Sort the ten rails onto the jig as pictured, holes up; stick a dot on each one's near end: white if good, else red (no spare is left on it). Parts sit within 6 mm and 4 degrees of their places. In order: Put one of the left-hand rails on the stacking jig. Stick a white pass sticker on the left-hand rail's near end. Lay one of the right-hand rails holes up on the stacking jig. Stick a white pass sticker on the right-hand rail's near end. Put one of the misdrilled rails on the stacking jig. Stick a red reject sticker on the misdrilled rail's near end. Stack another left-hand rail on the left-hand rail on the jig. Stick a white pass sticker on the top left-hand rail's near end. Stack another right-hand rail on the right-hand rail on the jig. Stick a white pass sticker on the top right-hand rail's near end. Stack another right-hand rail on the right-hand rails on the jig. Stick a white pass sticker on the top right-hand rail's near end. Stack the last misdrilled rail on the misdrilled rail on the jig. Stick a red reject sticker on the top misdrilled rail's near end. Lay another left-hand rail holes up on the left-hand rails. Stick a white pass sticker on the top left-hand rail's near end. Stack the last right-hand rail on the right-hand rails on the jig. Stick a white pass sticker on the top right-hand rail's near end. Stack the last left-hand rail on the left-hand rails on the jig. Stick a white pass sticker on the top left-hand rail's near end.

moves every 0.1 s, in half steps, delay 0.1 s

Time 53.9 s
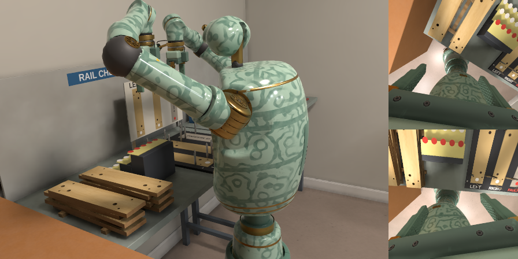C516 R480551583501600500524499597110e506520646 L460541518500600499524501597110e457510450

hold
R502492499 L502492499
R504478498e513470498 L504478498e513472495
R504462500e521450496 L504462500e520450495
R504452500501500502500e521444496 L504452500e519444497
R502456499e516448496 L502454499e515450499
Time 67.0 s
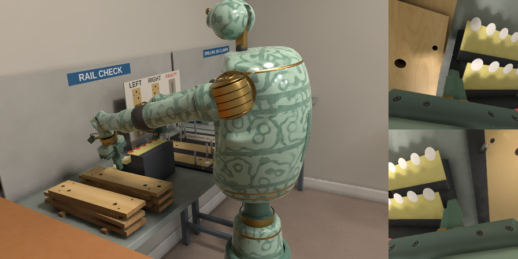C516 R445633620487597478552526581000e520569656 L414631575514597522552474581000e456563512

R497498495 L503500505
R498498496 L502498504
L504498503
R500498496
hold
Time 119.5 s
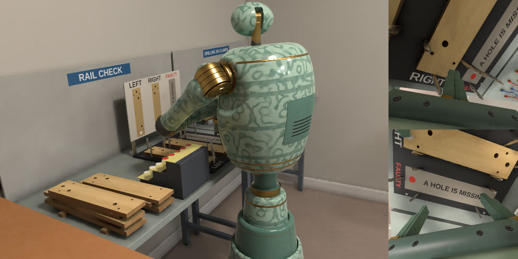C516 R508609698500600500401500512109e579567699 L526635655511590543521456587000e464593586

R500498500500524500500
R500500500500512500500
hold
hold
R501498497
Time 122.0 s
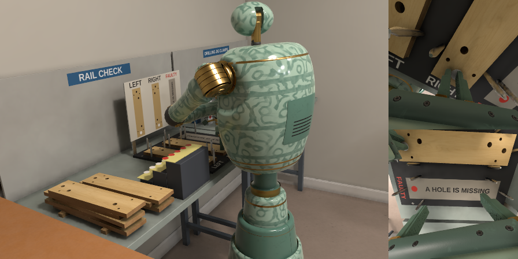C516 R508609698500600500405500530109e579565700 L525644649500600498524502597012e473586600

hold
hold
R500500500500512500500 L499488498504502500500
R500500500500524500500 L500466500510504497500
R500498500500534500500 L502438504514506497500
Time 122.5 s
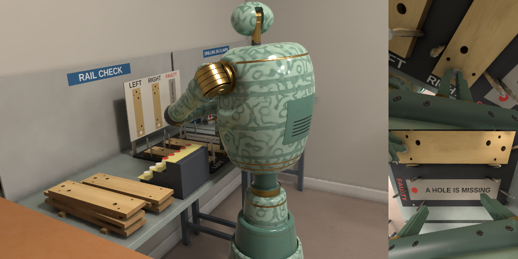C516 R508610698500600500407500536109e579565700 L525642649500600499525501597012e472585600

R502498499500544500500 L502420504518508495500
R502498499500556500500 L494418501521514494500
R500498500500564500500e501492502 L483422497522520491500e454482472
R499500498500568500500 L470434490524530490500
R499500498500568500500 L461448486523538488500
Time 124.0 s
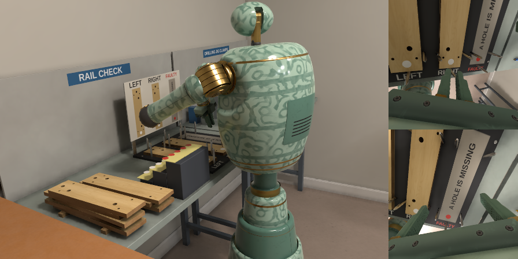C516 R508609698501600500505500600109e580557702 L513611645525592529560462570012e450579579

hold
B500504502
B499510505
B498517508
B497524512
B497530516
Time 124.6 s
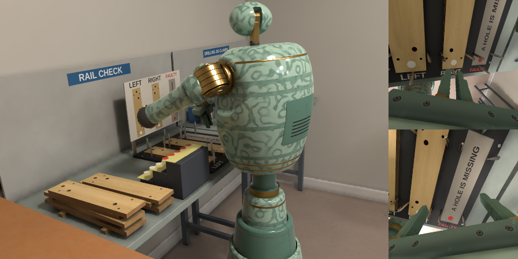C516 R504610694500600500503500600109e575557699 L509612642525592529560462571012e447579575

L499500498 B496536518
B495541520
B494545523
B494549526
B494553527
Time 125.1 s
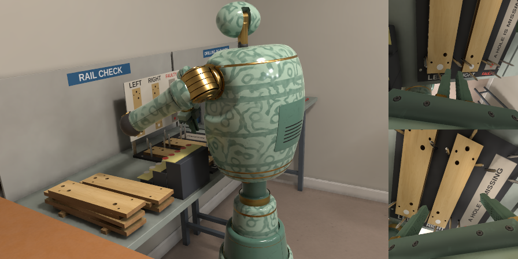C516 R482610674501600500496500600109e553557684 L492612622522592531554462575012e434579550

B493555528
B493556528
B493557529
B493556529
B493555528
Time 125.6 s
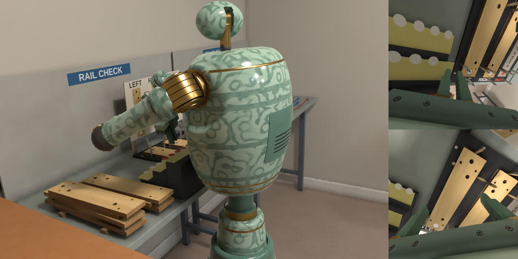C516 R453609641501600500485500599109e523557659 L468612590519592533546462580012e419579513

B494553527
B494550525
B494546523
B495541521
B496536519
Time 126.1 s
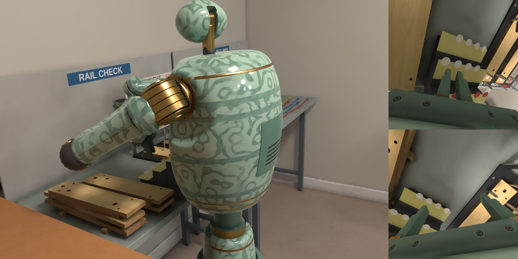C516 R429609607501600500475500597109e497557632 L449612558516592535537461584012e408579477

B497531516
B497525512
B498518509
B499510505
R502500504
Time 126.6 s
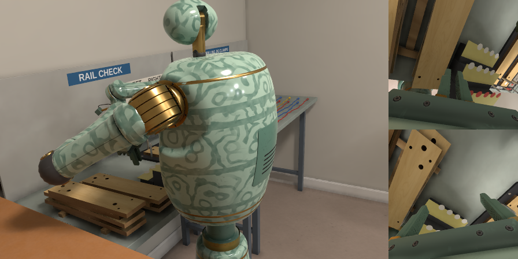C516 R417609587501600500470500595109e483557617 L440612540514592536533461586012e404579456

hold
hold
hold
hold
hold
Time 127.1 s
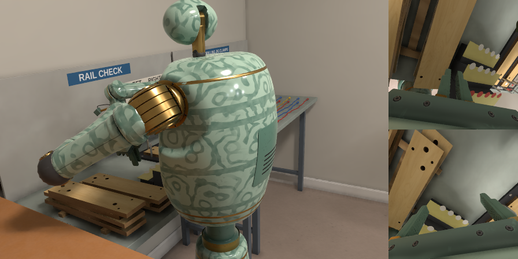C516 R417609587501600500470500595109e483557616 L440612540514592536533462586012e403579456

hold
R518496500492498497460 L495500503496502502540
R538492499484496495460 L489502505495502503540
R556490501474494493460 L486504507492504502540
R572488502467494488460 L482506509490506503540
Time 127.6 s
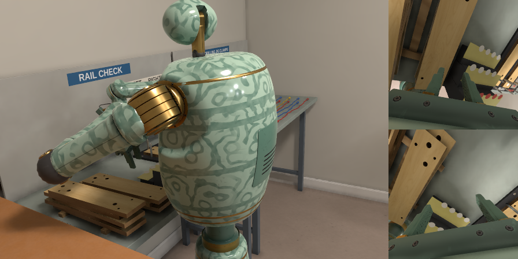C516 R421609587503600494468506595077e486557618 L438612540513593534534464587051e403578457

R590484501458492483460 L475506513487506506540
R604480501453488481481 L471508514486506507523
R612476504451488478500 L469510514486508507500
R611476502453486477500 L467508514484508508500
R592484501463484480500 L471506513486506507500
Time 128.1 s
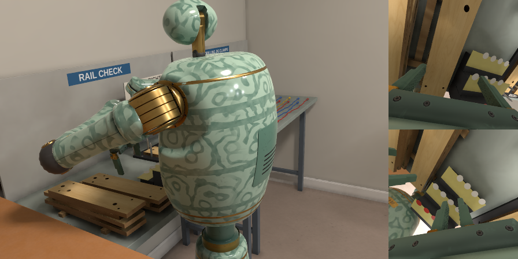C516 R445604587519589458465546582020e505558627 L431614544510597522541476588110e402574464

R570494501475482486500 L479506511489506505500
R558498500483482488500e521486507 L479506508491506505500
R547500501487484493500e515468508 L478504509491504505500
R526500503494492496500e507474505 L477504512490504507500
R508500503 L480504510492506506500
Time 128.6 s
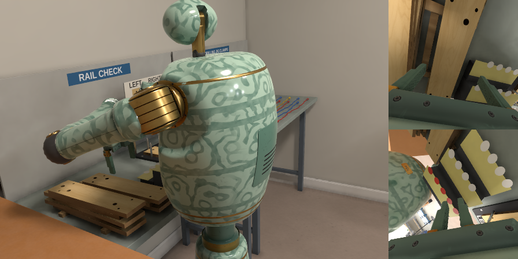C516 R464602588536574443461567563020e516554631 L424616547506599510546488588110e403570471

hold
L497500499498500501500
hold
hold
R502502490504490503500 L498500501
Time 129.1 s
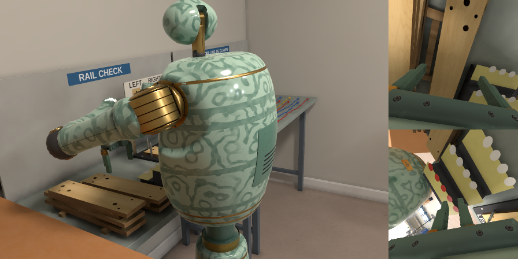C516 R465602588537573443461568562020e516553631 L422617548503600506549493587110e403568475

R502506481507478505500 L495500503499502503500
R504510469511466508500 L492500502497502504500
R511514454508460507500 L492500502495502503500
R519518448500462500500 L492502502495502503500
R525522447494466492500 L493502504496502502500
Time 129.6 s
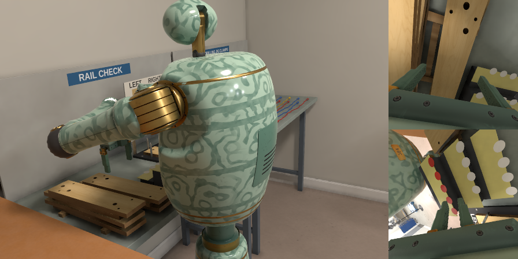C516 R467604581545578457444562555020e510554629 L420617549501600503550496587110e404567476

R522518455492474488500 L495500503498502501500
R517512467493484490500 L494500501498502501500
R509506482496492496500
hold
hold
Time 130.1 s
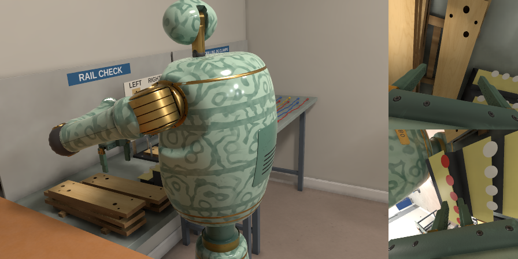C516 R471609571559572464439569538020e501558626 L418618549500600501551499586110e404567478

hold
R504508496497502495500 L514522493
R507516492495502491500 L526546485e510538488
R507518492496500493500 L529566483e515552486
R506516495497500495500 L526574485e520552486
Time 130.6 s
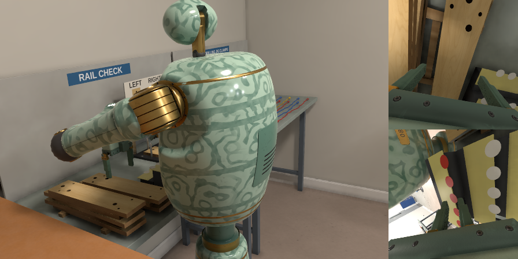C516 R472611570562569462442573537020e501559626 L422624548500600501551499586110e405571476

R510514493 L517570489e520546490
R512512492497500499500 L506554495e517534494
R510506493 L502534499
R506498495 L500516500
R505492497
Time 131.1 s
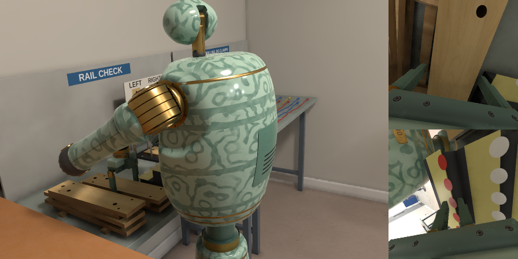C516 R475614569563567460444575535020e502562625 L425639546500600501551499586110e410581474

R504488498
R504488498
R504488498
hold
hold
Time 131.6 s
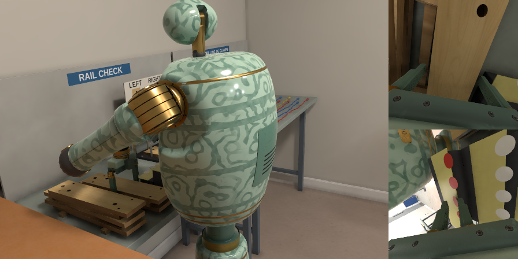C516 R475611568563567460443574536020e502561626 L425639546500600501551499586110e410582474

R500498500502500499480 L502500499500498500460
L502500499500498500460
R502500499500500500500 L500500500500500500460
R502500499 L500498500500502500490
L500498500500500500490
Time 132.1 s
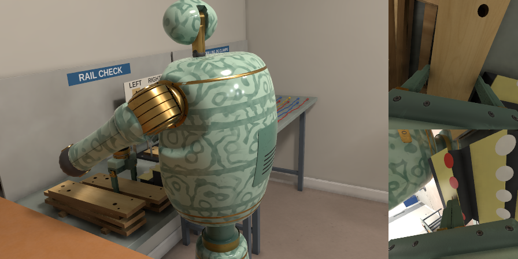C516 R476611568563567461444574536000e502560626 L425639546500600501551499586090e410582474

L500498500501500502490
hold
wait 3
R498486501505500509500 L502490499
R496474502511502517500 L502480499
R496468500513504521500 L502472499500500500500
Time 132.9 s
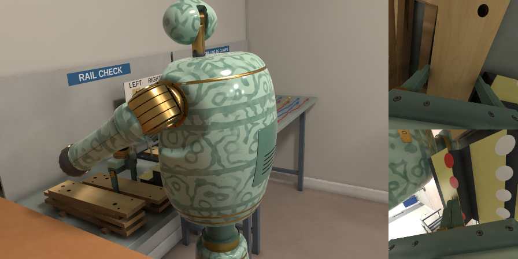C516 R475610568562569462442572537000e503560626 L425639546500600501551499586090e410582474

R492472502512508519500 L500466500
R483482506511520512500 L499462498
R476492510509534509500 L500460500
R471496513507546510500 L500456500
R467498514509552509500 L502450499
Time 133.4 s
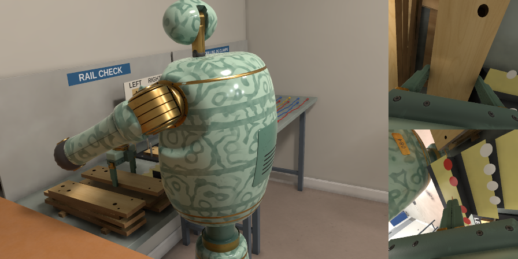C516 R471605570545581462440559554000e508555629 L425630546500600501551499586090e407576475

R463498516510556506500 L502444499
R462498517510556506500 L500442500
R461500520512556505500 L500444500
R465500524513556504500 L499448503e493470508
R471504532513556504500 L496456509
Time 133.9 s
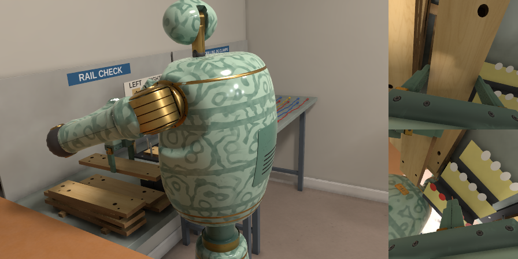C516 R461605575517587454473549583000e517553631 L425616546500600501551499586090e403566476

R480510541515556504500 L491464513500498500500
R490518556518554500500 L486472521
R501524569520554499500 L483480524500498500500
R507526577521554496500 L479488529501496502500
R510528578520552495500 L478492531501496502500
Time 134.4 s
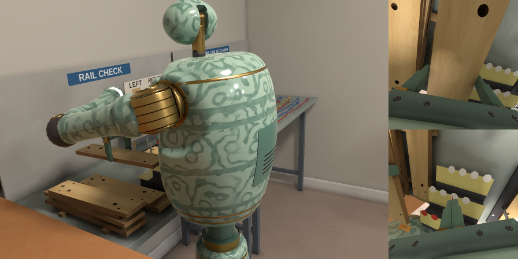C516 R456608588494594466520534592000e527551632 L422608550500600501550499587090e403560480

R511526571517546494500 L480494530500496500500
R509522558513538494500 L481496525
R508514543511530495500 L485498519501498502500
R506510530509520495500 L489498514501498502500
R503504514504510498500 L496496506
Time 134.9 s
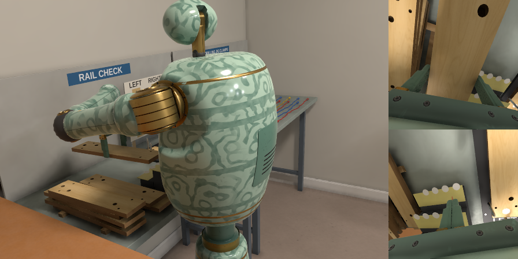C516 R459615606490598483557519580000e534551632 L416607558500600501547500588090e406559486

R502500504
hold
hold
R500500500502500499500
L500498500 B500498500
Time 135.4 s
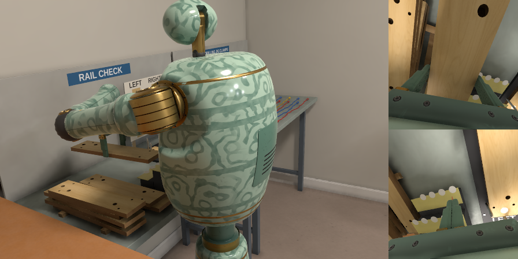C516 R459616608490598485560518578000e534551632 L416607559500600501547499588090e406559486

B499495500
R502498499 B499492499
B499488499
B498484499
B497481499
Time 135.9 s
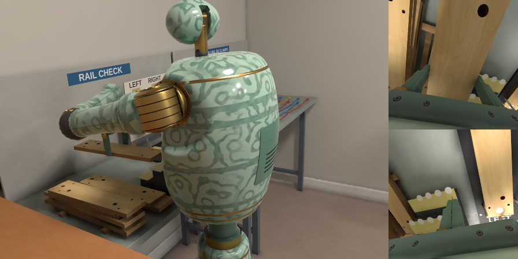C516 R462616611490599486561517578000e536551635 L418607562500600501547499588090e408559490

B497478498
B497475498
B497472498
B496469498
B495466498
